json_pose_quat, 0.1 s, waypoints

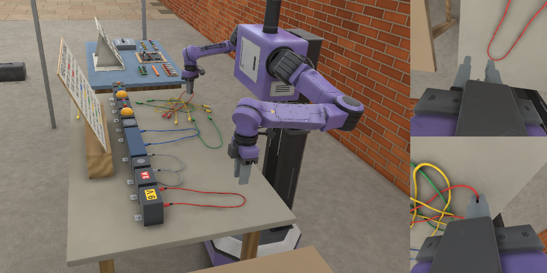R 275 -417 846, 1 1 -100, -76 -65 -2, 3. L 358 549 948, 0 0 -100, 2 -100 0, 30. Base. Camera 744 1380 1569, -27 -84 -47, -96 28 5
{"right": {"position": [0.275, -0.417, 0.846], "rotation": [0.008, -0.908, 0.419, -0.001], "gripper": 0.003}, "left": {"position": [0.358, 0.549, 0.948], "rotation": [0.001, -1.000, -0.012, -0.001], "gripper": 0.030}, "base": [0.000, 0.000, 0.000]}

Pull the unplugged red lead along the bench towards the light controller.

{"right": {"position": [0.260, -0.445, 0.855], "rotation": [0.001, -0.902, 0.432, -0.001], "gripper": 0.000}, "left": {"rotation": [0.001, -1.000, -0.012, -0.002], "gripper": 0.029}}
